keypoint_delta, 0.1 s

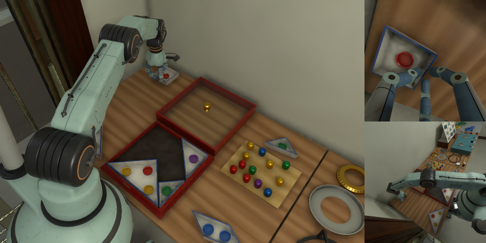R -119 887 1063, 0 100 0, -64 0 -77, 16, tips 0 -15 147, 14 8 147, -14 8 147. Base. Camera 920, -1 75 66, 100 1 0

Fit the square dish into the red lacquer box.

R500506500494500493506500508t500505500i495497500m504497500 B500500500
